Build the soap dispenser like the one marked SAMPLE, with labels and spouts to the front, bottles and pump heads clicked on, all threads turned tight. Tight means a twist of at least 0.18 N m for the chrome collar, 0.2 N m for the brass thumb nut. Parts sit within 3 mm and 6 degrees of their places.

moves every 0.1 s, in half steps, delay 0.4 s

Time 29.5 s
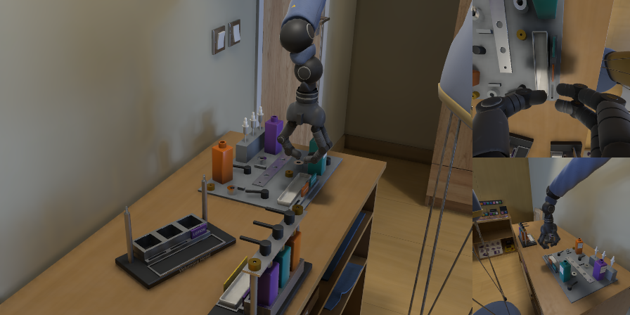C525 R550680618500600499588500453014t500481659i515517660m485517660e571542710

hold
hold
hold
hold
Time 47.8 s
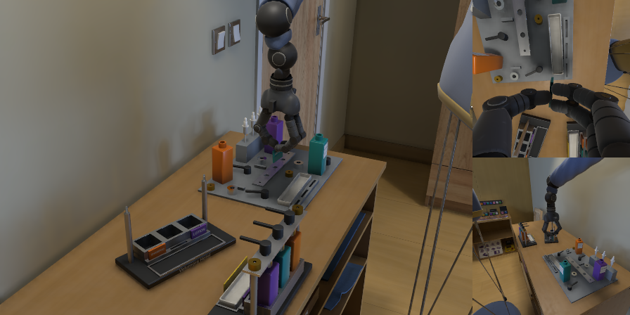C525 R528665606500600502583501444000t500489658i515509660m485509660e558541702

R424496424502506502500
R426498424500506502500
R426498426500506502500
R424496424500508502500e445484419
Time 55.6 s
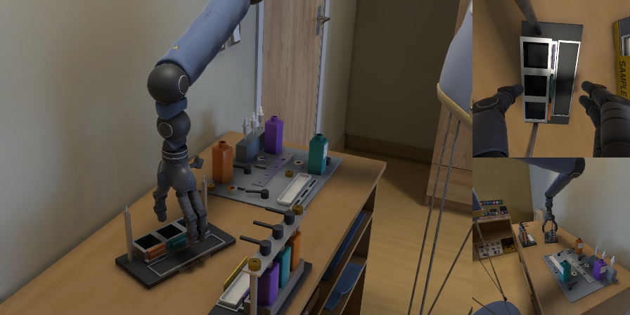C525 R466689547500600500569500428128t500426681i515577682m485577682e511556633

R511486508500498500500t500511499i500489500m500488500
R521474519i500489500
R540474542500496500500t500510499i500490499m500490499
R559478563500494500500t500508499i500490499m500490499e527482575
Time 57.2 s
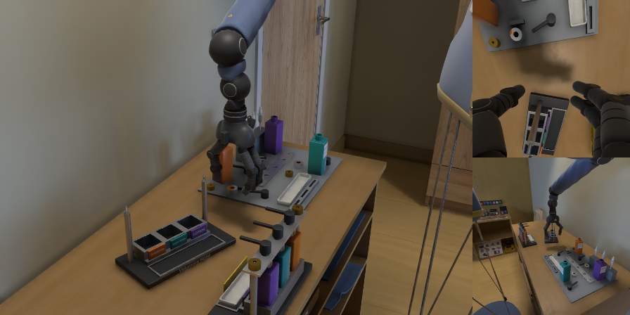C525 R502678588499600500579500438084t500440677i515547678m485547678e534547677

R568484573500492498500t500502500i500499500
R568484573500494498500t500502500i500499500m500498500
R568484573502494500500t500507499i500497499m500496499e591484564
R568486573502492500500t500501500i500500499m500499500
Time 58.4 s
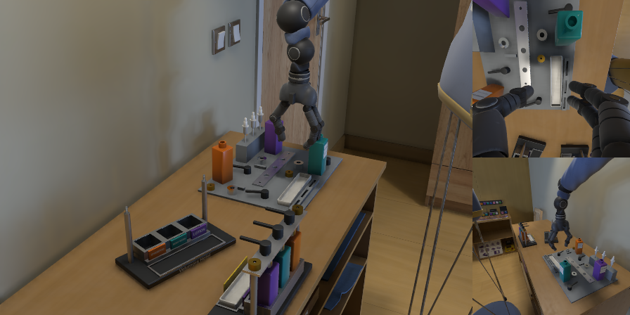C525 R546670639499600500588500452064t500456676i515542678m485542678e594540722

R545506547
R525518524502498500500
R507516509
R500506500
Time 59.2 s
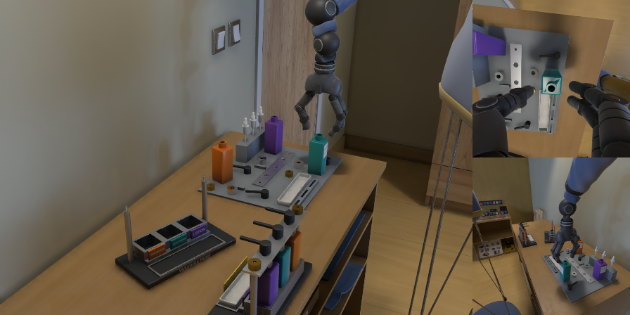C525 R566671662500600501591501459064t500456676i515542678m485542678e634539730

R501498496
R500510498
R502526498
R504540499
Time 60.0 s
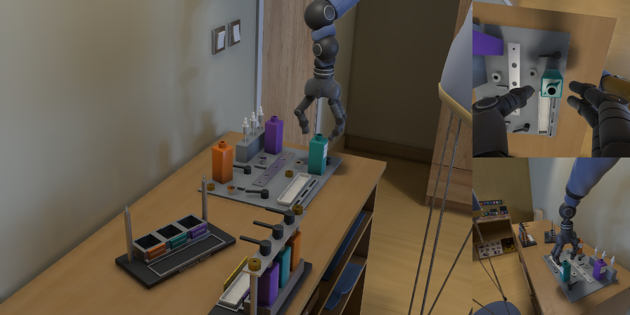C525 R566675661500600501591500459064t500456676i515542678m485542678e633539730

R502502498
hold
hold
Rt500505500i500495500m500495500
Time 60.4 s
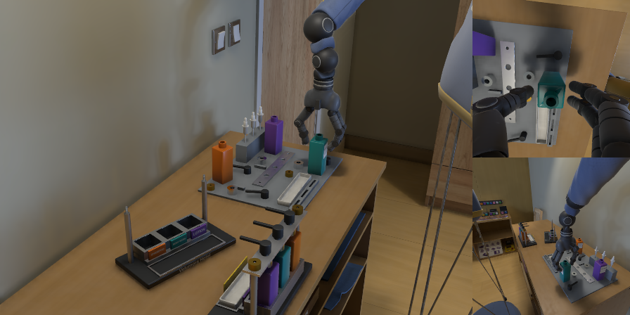C525 R566683662500600501591500459064t500456676i515542678m485542678e628540730

hold
Rt500505500i500495500m500495500
Rt500505500i500495500m500495500
Rt500505500i500495500m500495500
Rt500505500i500495500m500495500
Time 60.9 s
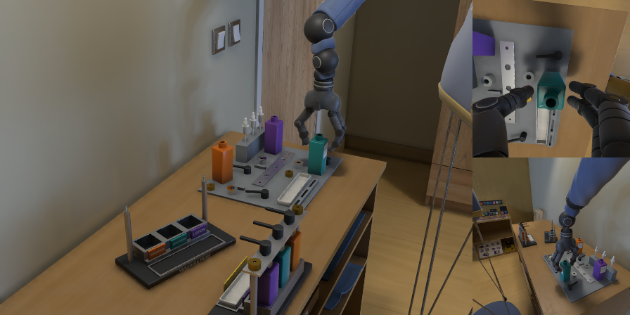C525 R566684662500600501591501459062t500457676i515541678m485541678e628540730

Rt500505500i500495500m500495500
Rt500500501i500495500m500495500
Rt500505499i500496499m500497499
Rt500518494i500487496m500488496
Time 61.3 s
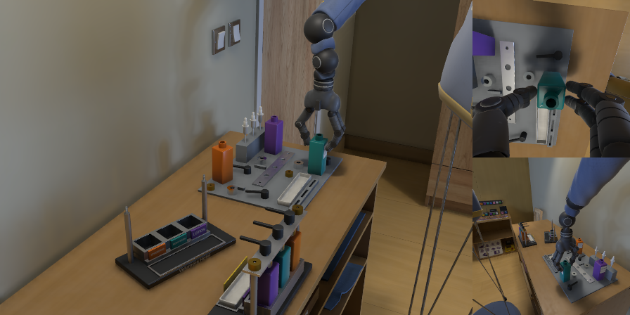C525 R566684662500600500591501459049t500463676i515535678m485535678e628540730

Rt500531488i500479493m500479493
Rt500534486i500475492m500475492
Ri500474492m500474492
hold
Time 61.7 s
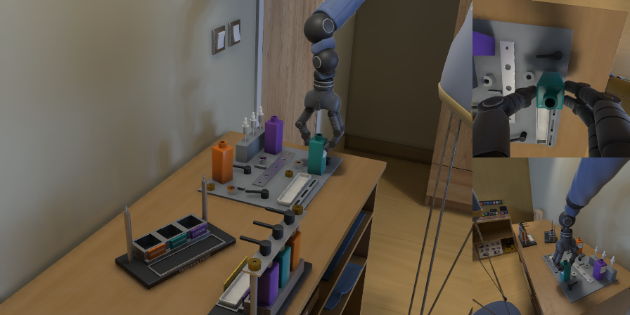C525 R566683662500600501591501459044t500465677i515532678m485532678e628540730

Ri500474491
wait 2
R501474496
R501448496
R497422491500504500500
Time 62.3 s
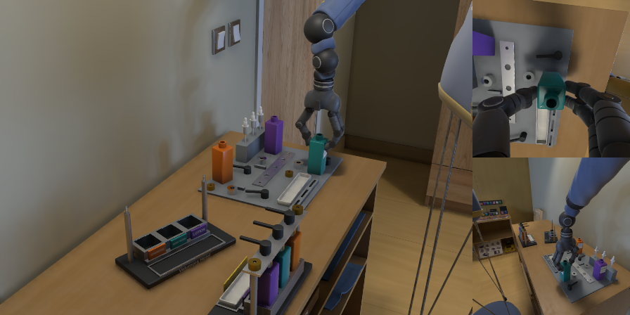C525 R566684662500600501591501459041t500468676i515531678m485531678e628540730

R490402486500506500500
R481396477500506498500
R473400468500506498500
R460410456500506498500
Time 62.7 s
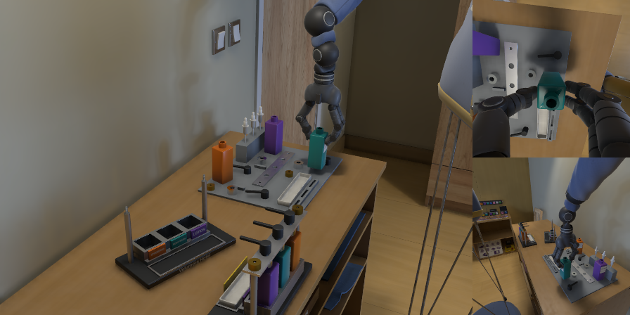C525 R566676661500600500591501459041t500468676i515531678m485531678e631540730

R449420446500506498500
R441430437500506498500
R437442432502506498500
R434454427502506500500
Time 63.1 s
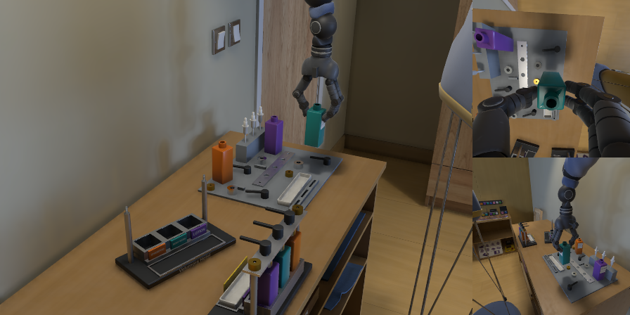C525 R561654656499600500589500454041t500468676i515531678m485531678e632538730

R432464425500506500500
R431474423498506500500
R427480420500506500500
R427488422500506500500
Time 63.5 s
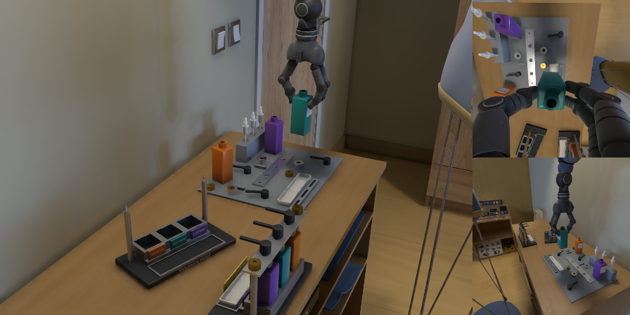C525 R547641643500600501587500450041t500468676i515531678m485531678e612536727

R427492422500504500500
R429496421500504500500e393388431
R429496421500506502500e393346417
R414500414500508502500e389374406
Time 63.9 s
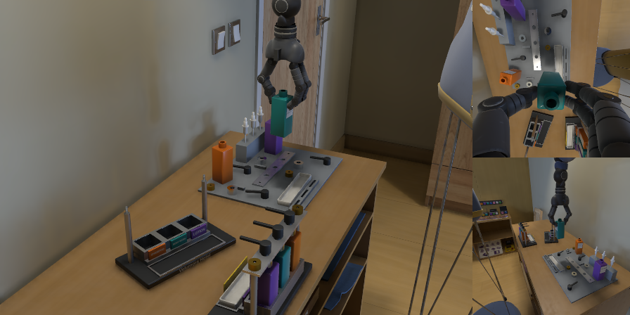C525 R531636626501600500584500446041t500468676i515531678m485531678e585535718

R399496404500510502500e384406396
R393486401502510502500
R416496413500508500500
R429498423498506502500
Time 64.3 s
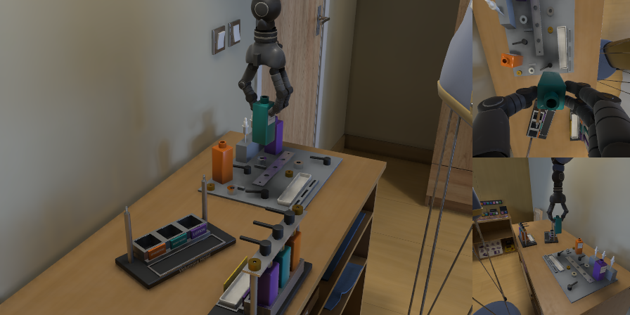C525 R519637612502600500583499444041t500468676i515531678m485531678e565526706

R432498427498506502500e440500428
R432500425500506502500
R429502423500506502500
R427510420500504502500
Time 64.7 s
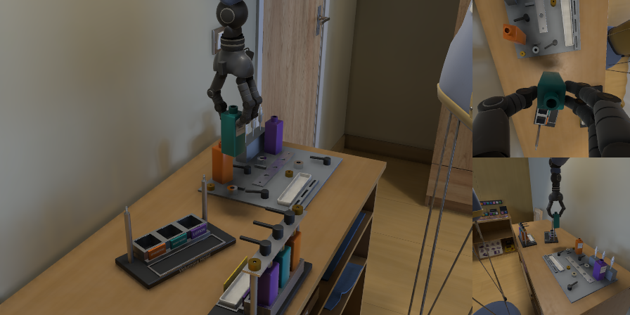C525 R497635591502600500579499438041t500468676i515531678m485531678e541513684

R429520423500506502500
R436534428500506502500e453526422
R439546434500506502500e457530423
R447564446500506502500
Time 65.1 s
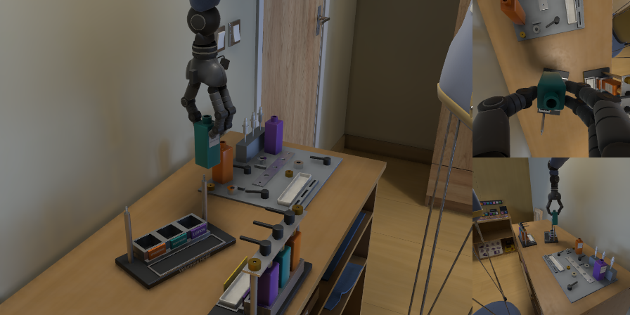C525 R481636575501600500576499435041t500468676i515531678m485531678e528513667

R458578455500506502500
R472590470500506502500
R485592480
R495576491498504502500
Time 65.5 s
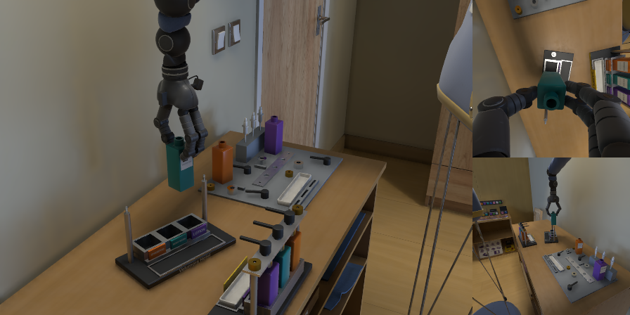C525 R465645559502600500573499431041t500468676i515531678m485531678e516517648

R502552498e500550500
R504524503e501530504
R506508501e502514502
Re500506500
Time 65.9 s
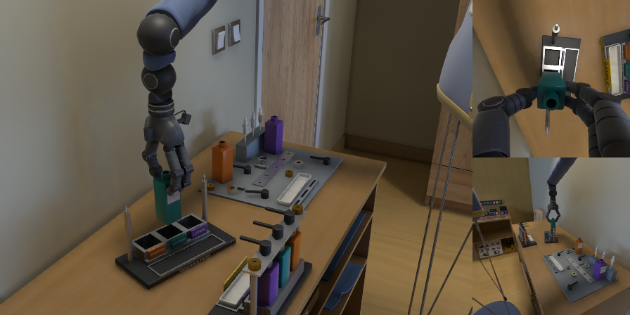C525 R459665553502600500570498429041t500468676i515531678m485531678e510531636

hold
hold
hold
hold
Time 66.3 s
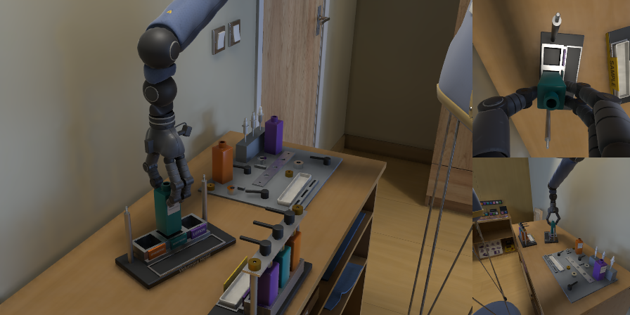C525 R459670553502600499570498428041t500468675i515531678m485531678e510537636

hold
hold
R504496501
hold
R502496498
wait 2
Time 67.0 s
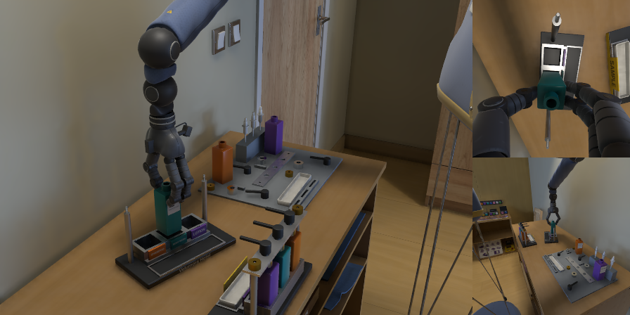C525 R459671553501600499570498428041t500468675i515531678m485531678e510537636

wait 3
R502498498
R502500498502502502500
R503504496
R505506497
R504508499
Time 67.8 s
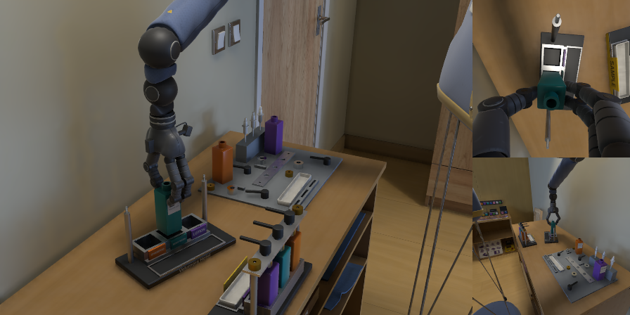C525 R459670554501600499570498428041t500468676i515531678m485531678e510537637

R502508498
R502508498
R502508498
R502508498t500532488i500473491m500474491
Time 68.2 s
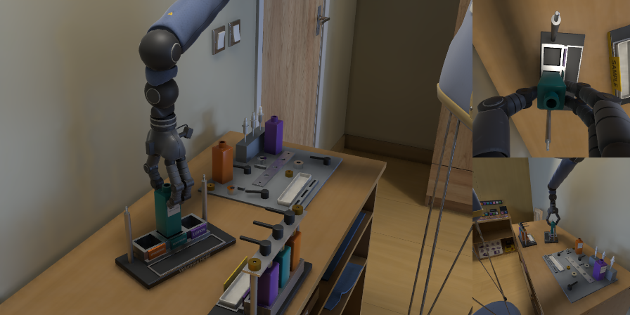C525 R460672553501600500569499428041t500468675i515531678m485531678e510538636

R502506498
R502506498
R500508498
R500508498
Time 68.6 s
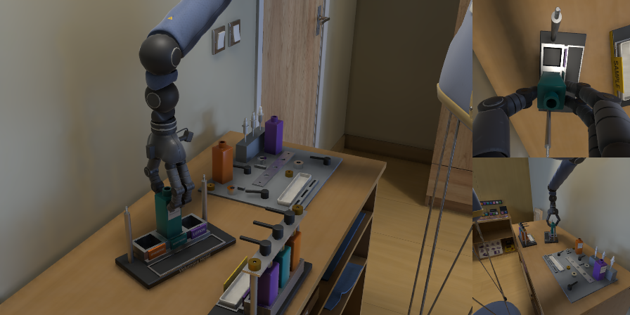C525 R460674554501600500569499428041t500468676i515531678m485531678e510539636

R502508498
R504508499
R504506499
R502506498
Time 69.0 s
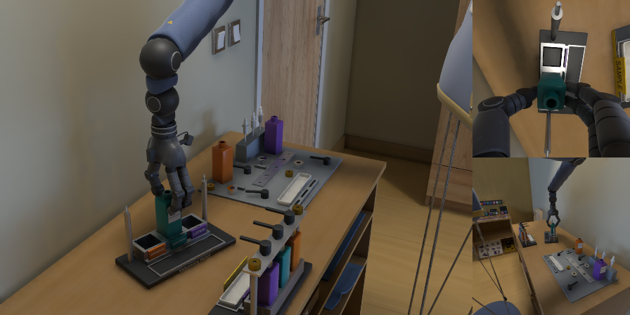C525 R460677553501600500569499428041t500468676i515531678m485531678e510541635

R502508498
R502508498
R502508498
R502510498
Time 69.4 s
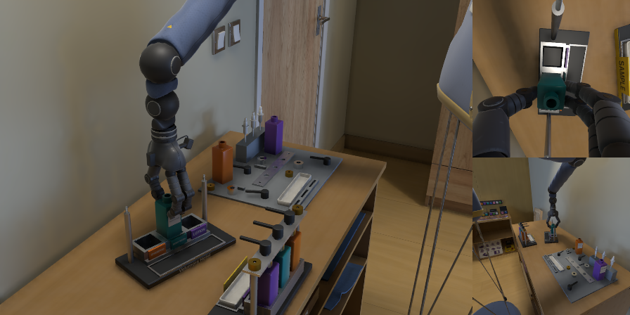C525 R460679554501600500569499428041t500468676i515531678m485531678e510542635

R502514498
R502518498
R502522500
R502526500t500533487i500474492m500475492
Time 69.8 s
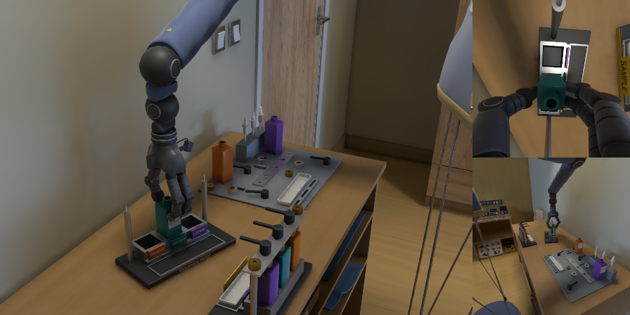C525 R459681553501600500569499428041t500468676i515531678m485531677e510544635

R502530500
R500498498
R502498498
hold
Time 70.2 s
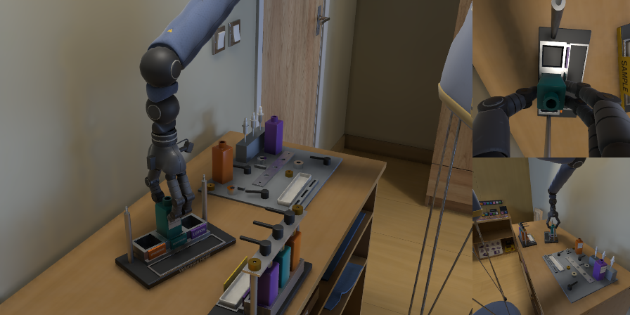C525 R459681553500600500569499428041t500468675i515531677m485531677e510544634

hold
hold
hold
R502496498
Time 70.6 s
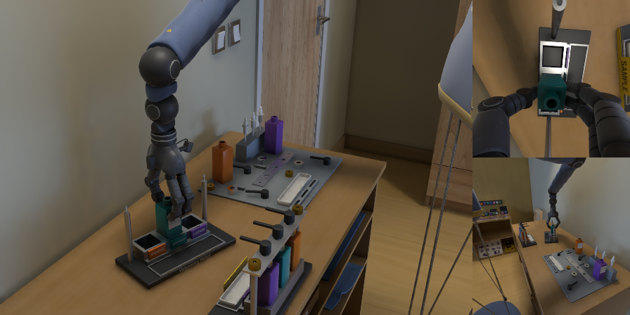C525 R459681554501600500569499428041t500468675i515532678m485532677e510544634

hold
hold
hold
hold
R502498498t500518494i500485496m500485496
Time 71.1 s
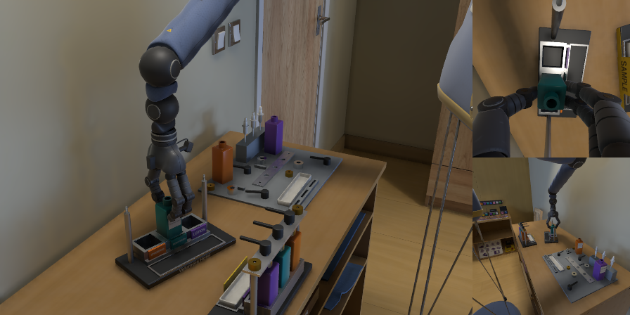C525 R459681554501600500569499428041t500468675i515532678m485532677e510544635

R502500498t500502500i500498500m500498500
Rt500499500i500501500m500501500
R502500498t500498500i500503500m500503500
Rt500497500i500503500m500503500
Rt500494500i500506500m500506500
Rt500493500i500506500
hold
Rt500498501
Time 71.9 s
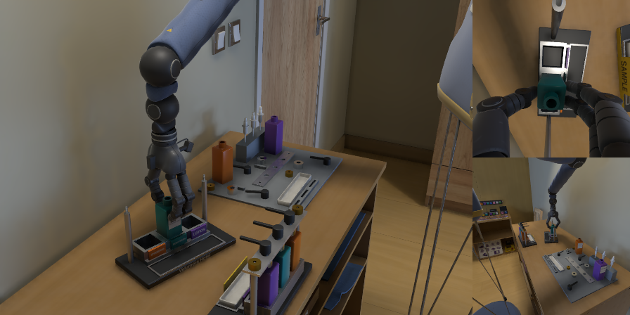C525 R460681554501600500569499428046t500465676i515534678m485534677e510544635

hold
Rt500500501m500501501
R502496498
R502488498
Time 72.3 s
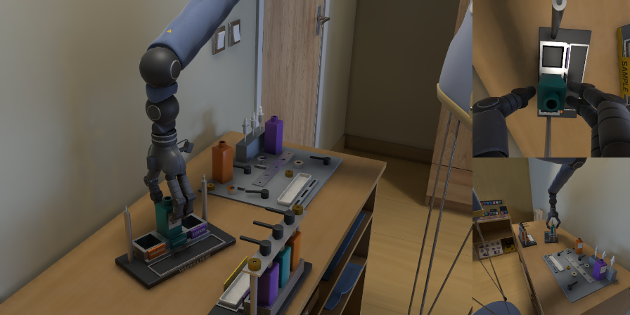C525 R459681554501600500569499428058t500459676i515540678m485539677e510544635

R502474498
R502460498
R502450498
R502454498
R502470498502500502500
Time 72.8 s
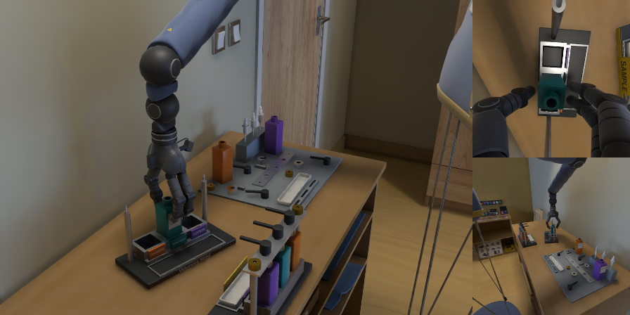C525 R459680554501600500569499428060t500458677i515540678m485541678e510544635

R502490498504500503500
R503498496
hold
hold
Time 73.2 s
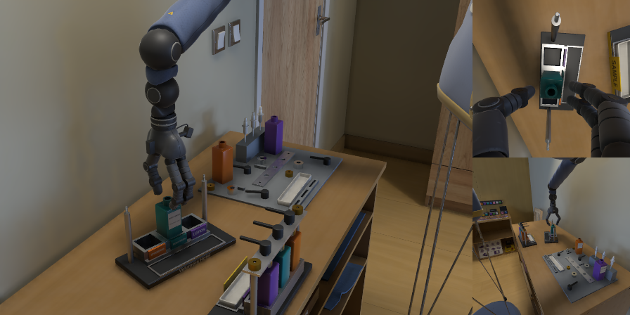C525 R460671554500600500569500428060t500458677i515540678m485540678e511539637

hold
Rt500497501i500503501m500503500
Rt500478502i500521502m500521501
Rt500452497i500543497m500549496
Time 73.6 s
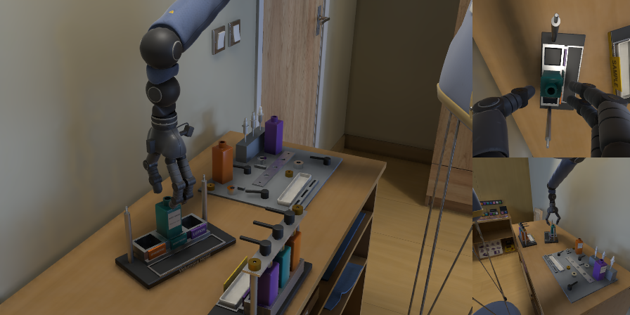C525 R460670553499600501569501428060t500458677i515540678m485540678e510538636

Rt500436485i500564487m500558490
Rt500447480i500557481m500553483
Rt500468482i500538483m500536483
Rt500486490
Rt500495496i500506496
Rt500496496
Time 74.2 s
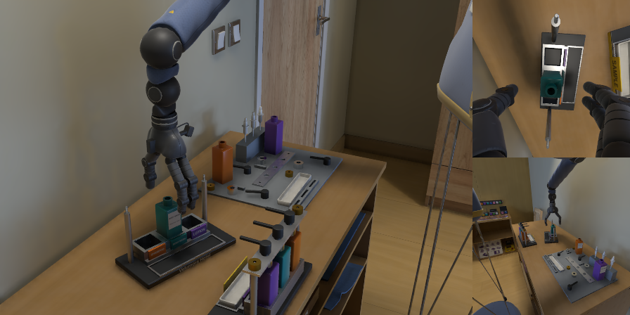C525 R460670553499600501569501428146t500414675i515581677m485583677e510538636

hold
R508496503500496500500t500501501i500498501m500498501
R520492513500488500500
R536494528500478500500i500498501
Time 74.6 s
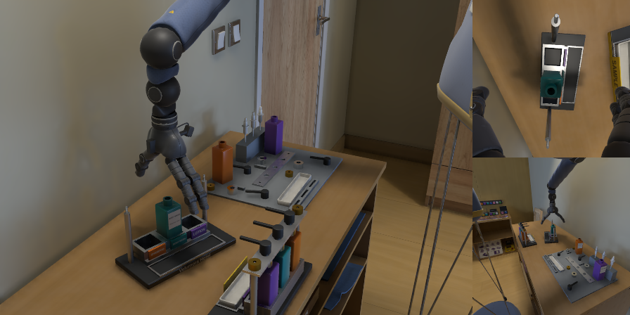C525 R460670553499600501569501428152t500382658i515618661m485618661e510538636

R556504543500466500500e517488547
R570516557500456500500e523492560
R576520562500452500500e529494565
R578524562500454498500
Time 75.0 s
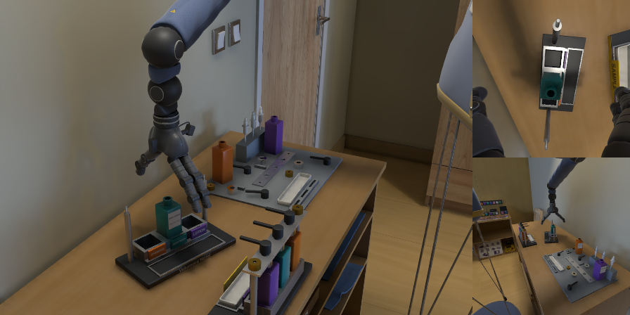C525 R461670555499600501572501430152t500382658i515617661m485617661e511537639

R576522562500454498500
R574524562500454498500
R576522562500454498500
R576522562500454500500
